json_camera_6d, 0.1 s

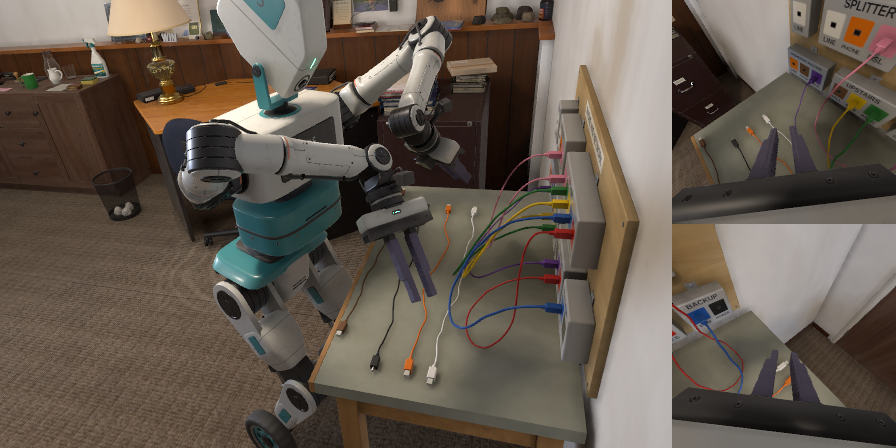R 156 124 902, 34 93 -16, -92 29 -28, 22. L 308 -120 1231, 62 38 69, 59 35 -72, 22. Base. Camera 769, -11 -85 -52
{"right": {"position": [0.156, 0.124, 0.902], "rotation": [0.215, -0.240, -0.947, -0.915, 0.289, -0.281], "gripper": 0.022}, "left": {"position": [0.308, -0.120, 1.231], "rotation": [0.517, -0.856, 0.005, 0.594, 0.355, -0.722], "gripper": 0.022}, "base": [0.000, 0.000, 0.000]}

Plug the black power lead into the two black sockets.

{"right": {"position": [0.137, 0.139, 0.909], "rotation": [0.098, -0.209, -0.973, -0.967, 0.212, -0.143], "gripper": 0.022}, "left": {"position": [0.298, -0.126, 1.279], "rotation": [0.447, -0.892, 0.073, 0.707, 0.302, -0.640], "gripper": 0.022}, "base": [0.000, 0.000, 0.000]}
